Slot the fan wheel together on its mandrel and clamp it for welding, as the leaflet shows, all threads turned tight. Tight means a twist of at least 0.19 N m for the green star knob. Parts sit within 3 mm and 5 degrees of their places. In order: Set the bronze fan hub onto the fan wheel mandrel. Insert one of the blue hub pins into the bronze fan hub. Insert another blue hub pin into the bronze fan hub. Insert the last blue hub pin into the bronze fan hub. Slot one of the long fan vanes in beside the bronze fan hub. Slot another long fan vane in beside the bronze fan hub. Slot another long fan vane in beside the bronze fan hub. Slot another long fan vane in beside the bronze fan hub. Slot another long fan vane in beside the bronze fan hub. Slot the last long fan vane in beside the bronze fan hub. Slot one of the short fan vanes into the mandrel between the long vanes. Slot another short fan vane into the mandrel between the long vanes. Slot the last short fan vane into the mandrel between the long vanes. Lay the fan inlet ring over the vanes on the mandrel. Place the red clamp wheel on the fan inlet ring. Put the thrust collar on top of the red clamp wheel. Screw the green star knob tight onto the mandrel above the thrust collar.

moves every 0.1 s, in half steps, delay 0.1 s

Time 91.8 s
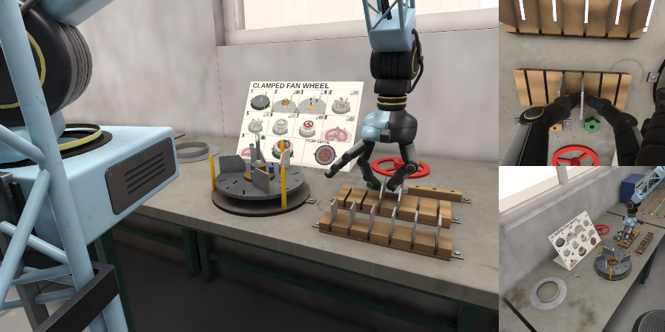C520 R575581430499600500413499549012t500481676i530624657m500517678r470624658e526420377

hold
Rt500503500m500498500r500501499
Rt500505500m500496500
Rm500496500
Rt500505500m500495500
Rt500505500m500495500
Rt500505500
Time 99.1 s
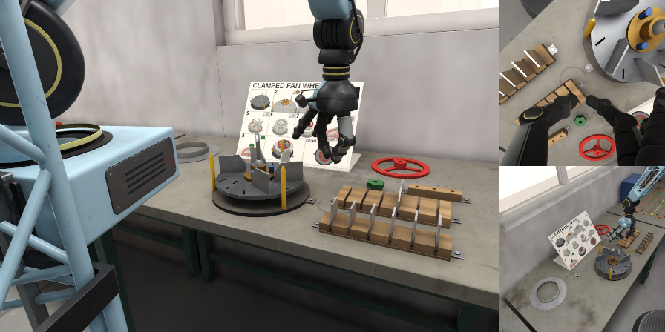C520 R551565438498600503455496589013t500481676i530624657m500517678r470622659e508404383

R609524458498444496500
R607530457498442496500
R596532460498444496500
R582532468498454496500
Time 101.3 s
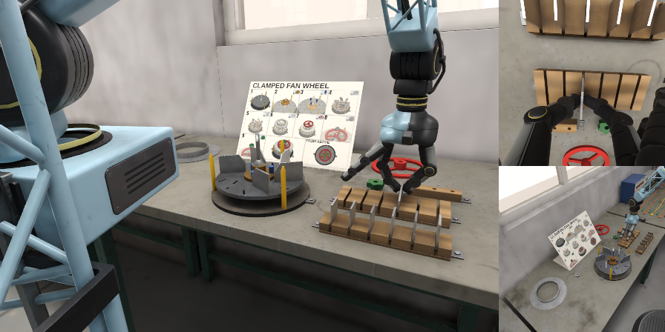C520 R584581425500600500412500548001t500487676i530624657m500511679r470621660e530423373

Rt500514492i500494505m500476487r500498501
Rt500520489i500493506m500469482r500494504
R498498499t500518491i500492506m500471484r500493505
R498486499t500518491i500492506m500471484r500495504
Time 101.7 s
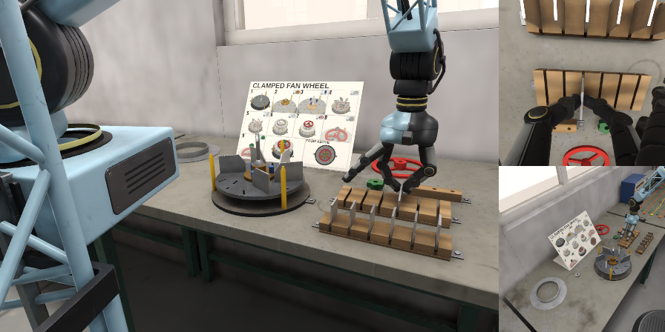C520 R584581425500600500412500548000t500489675i530619662m500510677r470613666e530423373

R497474501i500492506r500498501
R493462503500504500500i500492505
R484458504500514500500i500492505r500500499
R454454510502534501500i500492505
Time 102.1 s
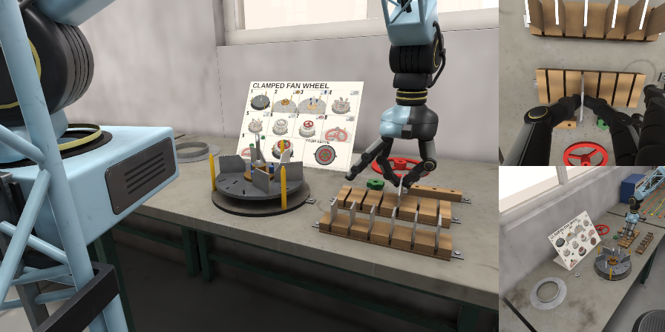C520 R583576425500600500413500550000t500489675i530609669m500509677r470605672e526419373

R423456517502552501500i500492505
R398456523502568501500i500492504r500505497
R388458524502576501500
R381458524502576501500
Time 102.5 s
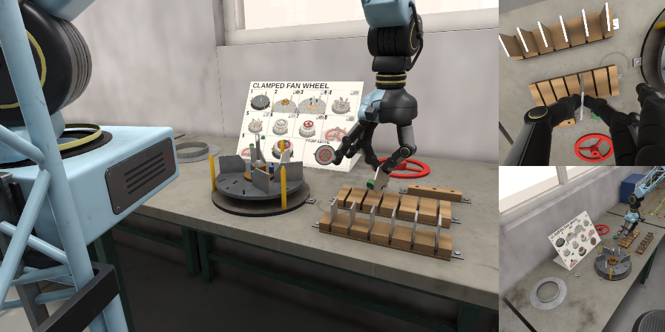C520 R567567429500600501439499580000t500489675i530599675m500509677r470604673e511406379

R380456526501576503500i500496501
R380456529501576503500
R385456529501576503500
R393460527502574501500
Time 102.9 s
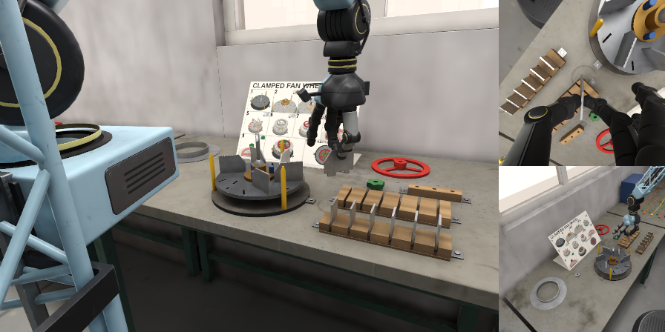C520 R542558434501600502490498599000t500489675i530594676m500509677r470608671e490394386

R401462525502570501500
R407468524502568501500
R414474523502568501500
R418478521502568501500
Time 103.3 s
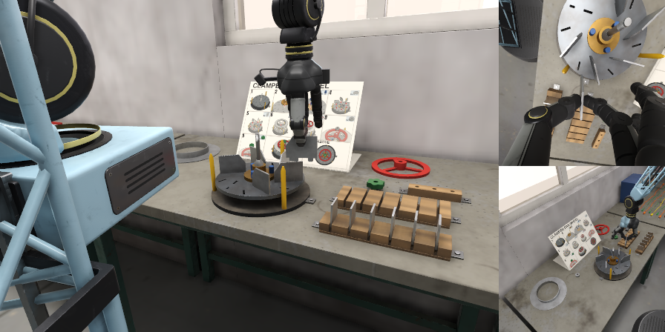C520 R522551439503600503539496592000t500489675i530594676m500509677r470608671e472387389

R422484518502566501500
R425490516500568500500
R429496514500568500500
R431504515500570500500
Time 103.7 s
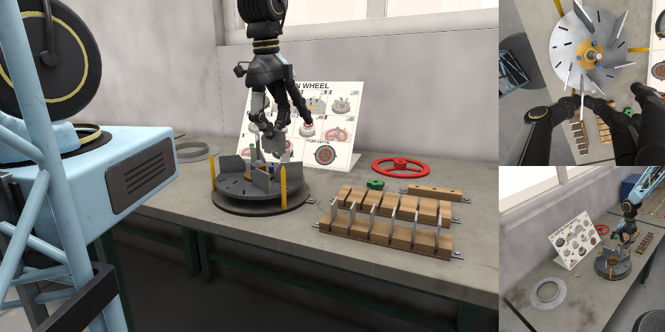C520 R507548443505600502577495563000t500489675i530594676m500509677r470608671e459384391

R434512514500572500500
R436518513500574500500
R438530514500576500500
R441540514500580500500
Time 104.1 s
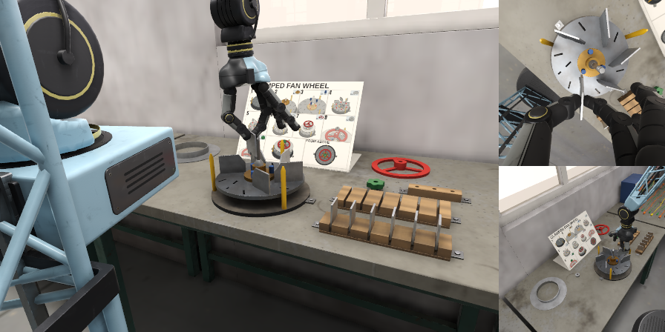C520 R493551446506600499598495517000t500489675i530594676m500509677r470608670e449385398

R446556517500580500500
R453572516500576500500
R468570511501556498500
R484554507500530500500
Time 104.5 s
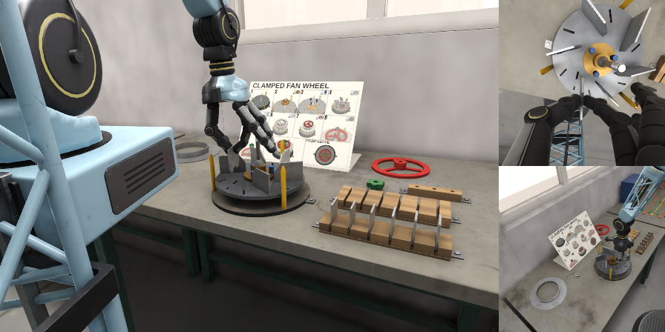C520 R483563449505600496593494463000t500489675i530594676m500509677r470608670e444392413

R495528501500510500500
R500510500
hold
hold
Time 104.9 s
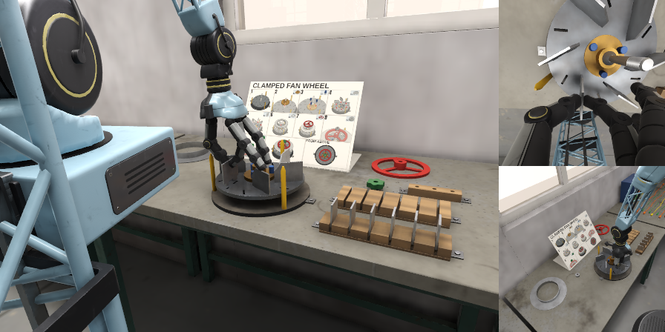C520 R481569449505600495589493456000t500489675i530594676m500509677r470608670e444394417

hold
R500500500500502500500
R500500500
R503504499
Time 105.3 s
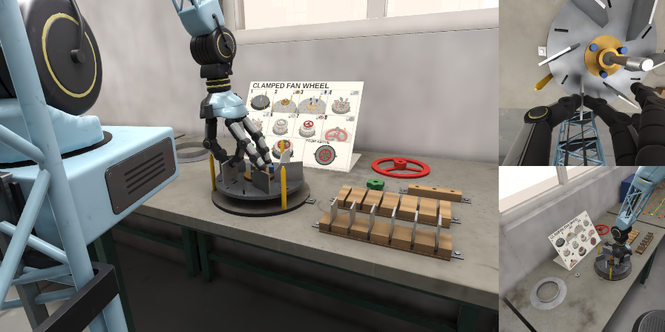C520 R481569449505600495589493455000t500489675i530594676m500509677r470608670e444395417

R504506500
R504508500
R502506501
R500506500
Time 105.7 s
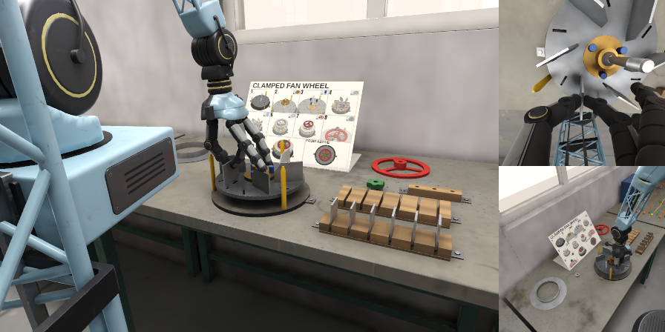C520 R482570449505600495589493455000t500489675i530594676m500509677r470608670e445395418

R498506499501502498500
R498506499
R500508500500500500500
R500508500
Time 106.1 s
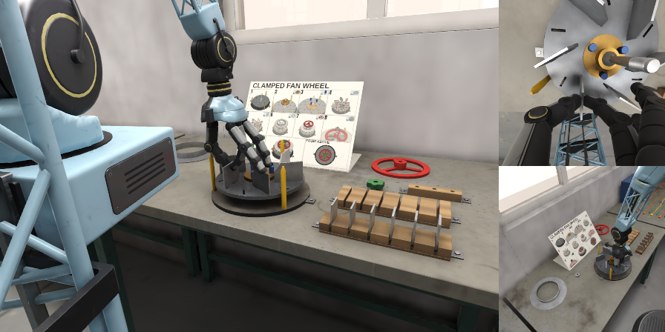C520 R482571449506600496589493454000t500489675i530594676m500509677r470608670e445396419

R503508499
R500506500
R500504500
hold
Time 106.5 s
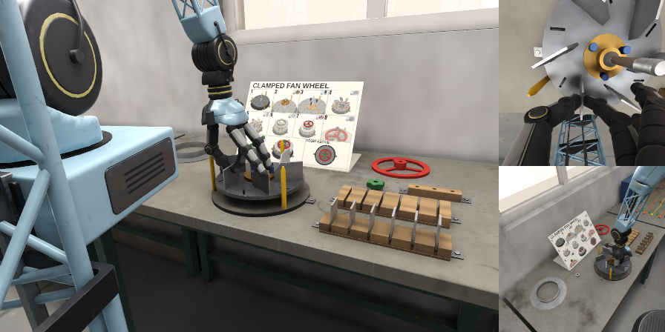C520 R482573449505600495589493455000t500489675i530594676m500509677r470608670e446397420

hold
Rt500512494m500478489
Rt500504499m500493498
Rt500499500m500501500
hold
Rt500499500
Rt500499500m500500499
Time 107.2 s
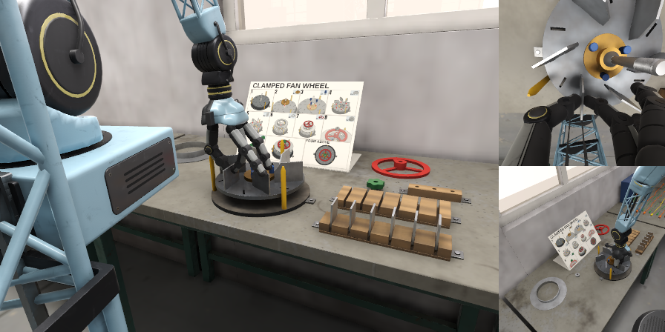C520 R482573449505600495589493455001t500487675i530594676m500512678r470608670e446397420

Rt500496500i500502499m500503500r500501499
Rt500495500m500504500
Rm500504500
Rt500498500i500512494r500507495
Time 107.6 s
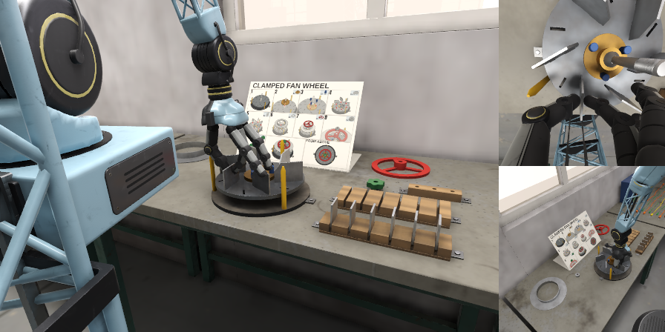C520 R482573449505600495589493454008t500484675i530595675m500514678r470605672e446397421

R500498500t500499500i500516491r500514490
R500486500t500499500i500521488r500513491
R501474498t500499501i500515491
R507466492i500511492r500505495
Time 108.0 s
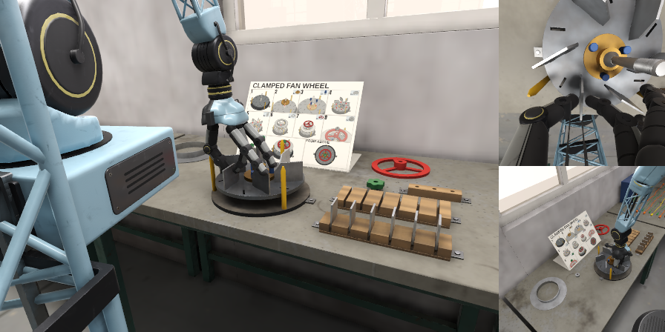C520 R482571449505600495589493454011t500482675i530614666m500516678r470616665e445396418

R519466483i500508494r500506495
R544468468t500499500r500507493
R566472451i500503497
R582476437502500501500i500505496
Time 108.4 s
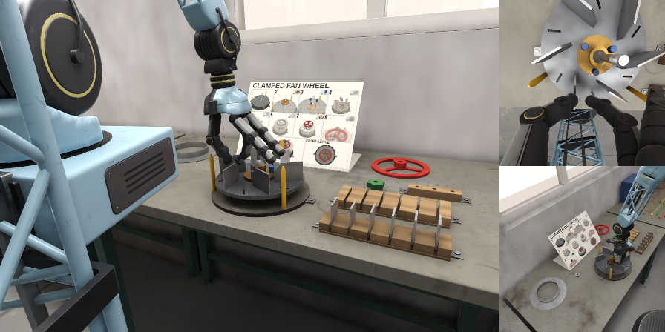C520 R488564445505600496589493454012t500481676i530621660m500516678r470623659e448391411

R591482429502502501500i500504496
R599486428i500505496r500503497
R600494429499502502500i500505496r500503497
R600500434r500503497
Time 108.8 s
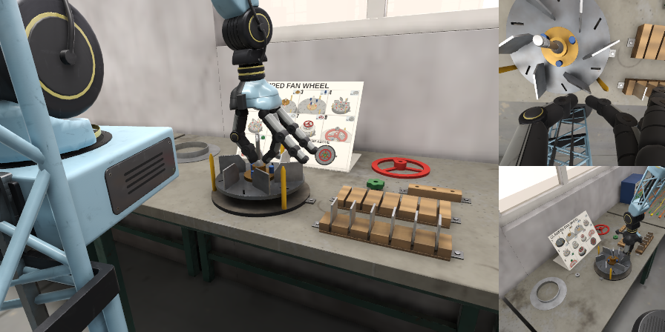C520 R507561431504600497588495454012t500481676i530622659m500516678r470619662e460389403

R599506436502502501500i500501499r500503497
R600510438i500501499r500503497
R600512441
R602514442500502500500r500505496
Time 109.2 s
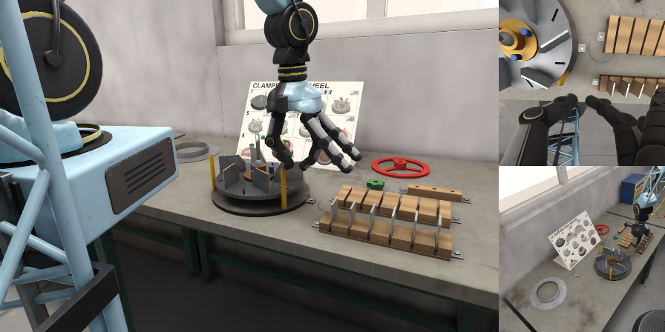C520 R527562418503600498588497453012t500481676i530623658m500516678r470616664e475392398

R603516440502502501500
R606518440
R606518440502500501500r500505496
R605518441502502501500r500505496
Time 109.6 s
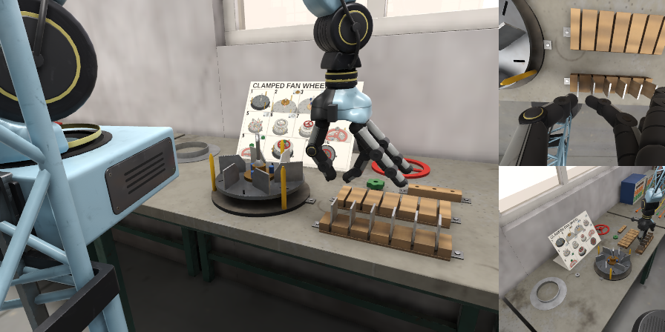C520 R548566406501600499588498452012t500481676i530623658m500516678r470620661e492398393

R603516440
R604516439
R602516442r500502498
R592514448500502500500
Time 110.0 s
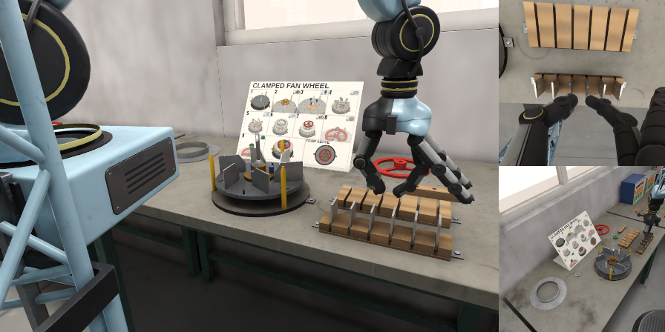C520 R570569394500600500587500451013t500481676i530623658m500516678r470623659e506405387

R578514456
R553514469
R529514482
R510508494501500498500
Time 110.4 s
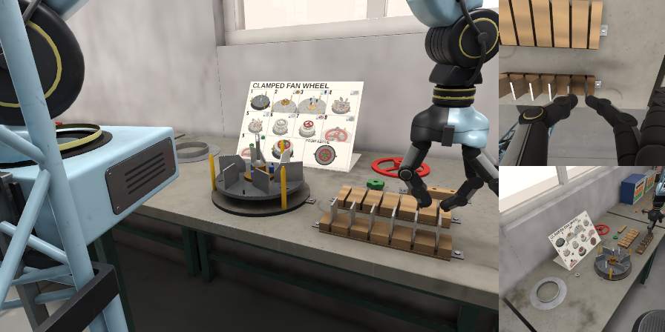C520 R584572385499600500587500451013t500481676i530623658m500516678r470623659e515411384

R501502498
hold
hold
R501510503
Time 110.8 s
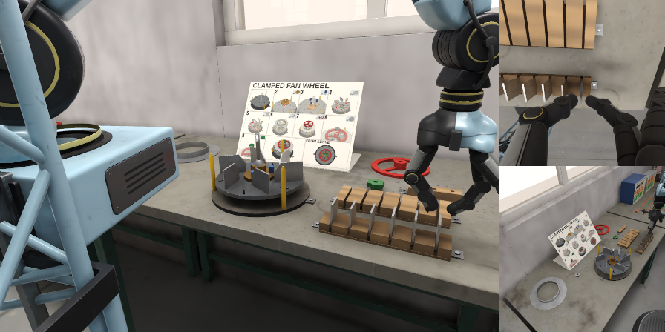C520 R585573385500600500587500451013t500481676i530623658m500516678r470623659e515411384

R500520504500498500500
R500530504
R501530503
R500524500
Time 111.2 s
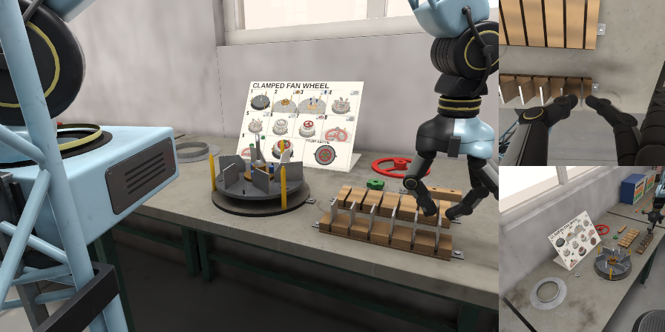C520 R585577386500600500587500452013t500481676i530623658m500516678r470623659e518414385

R500518500
R500510500
hold
hold
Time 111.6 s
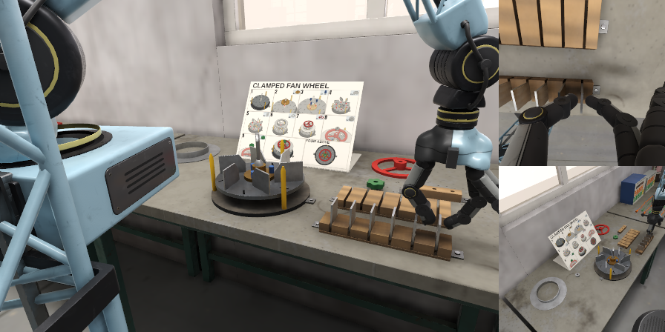C520 R585581386500600500587500452013t500481676i530623658m500516678r470623659e519416385

hold
Rt500503500i500501499m500498500r500502498
Rt500505500m500496500
hold
Rt500505500i500502498m500496500
Rt500505500m500496500
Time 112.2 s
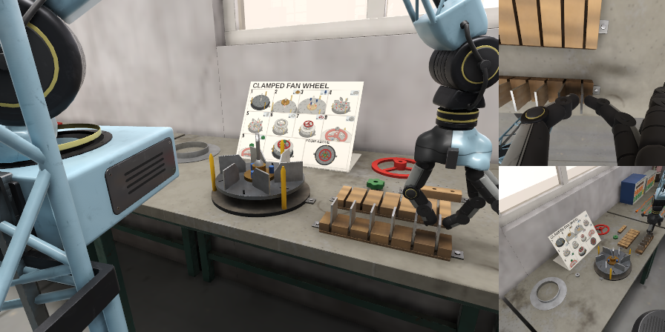C520 R585581386500600500587500451005t500484676i530623659m500513678r470622659e519416385

Rt500505500m500496500
Rt500501500m500501500
Rt500506497i500501499m500489495r500501499
Rt500513493i500497502m500478489r500497502
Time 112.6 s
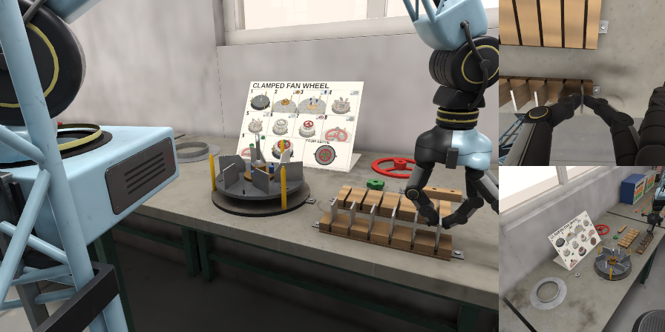C520 R585581386500600500587500451002t500487676i530622659m500512678r470622660e519416385

Rt500519490i500493505m500469483r500494505
R500492500i500492506m500471484r500492506
R500480500t500518491i500494504r500494504
R498458503i500498502r500495503
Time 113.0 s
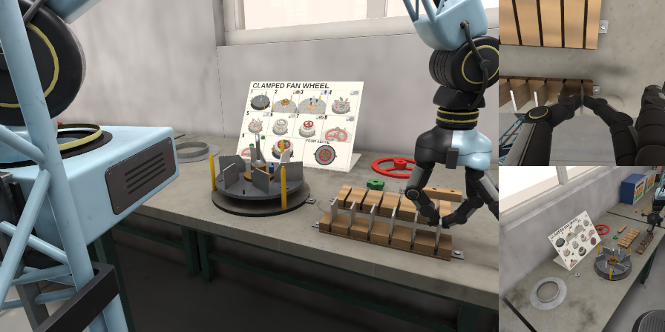C520 R585580386500600500587500451000t500489675i530610669m500510677r470612667e518415385

R492436509r500499501
R477420526i500502499r500502499
R458414552498496499500
R439422575498492499500
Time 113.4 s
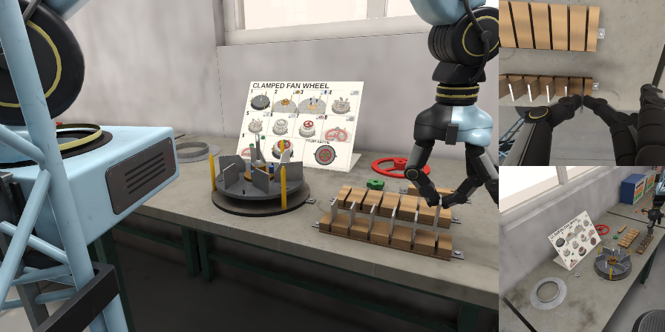C520 R582567389500600500587500452000t500489675i530609669m500510677r470607671e507405386

R423440589499484502500
R416460594499476502500
R412476597499470502500
R411484598500464500500
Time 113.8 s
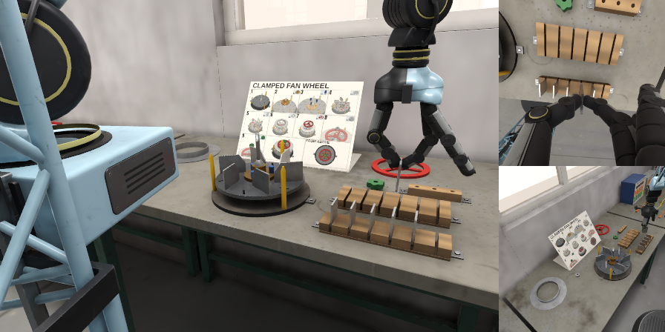C520 R567555407501600500593499463000t500489675i530607671m500510677r470608670e491397391

R412488601500460500500
R412490601500458500500
R415488603500458500500
R414488602500460500500
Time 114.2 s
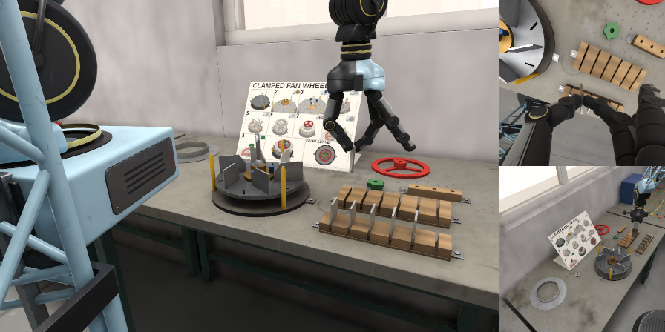C520 R548553428502600500600498491000t500489675i530607671m500510677r470608670e481393396

R415484603500462500500
R414484602502464501500
R412482601502464501500
R408486596500462500500
